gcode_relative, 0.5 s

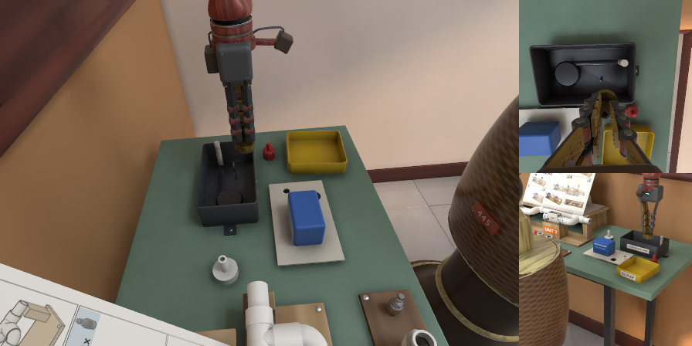R 620 -199 132, 0 0 -100, -4 -100 0, 11. Camera 623 277 474, -4 -71 -70, -99 11 -5

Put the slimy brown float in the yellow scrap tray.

G91 G1 X-105.8 Y-26.1 Z1.8 A0.0 B0.0 C0.0 S0.0
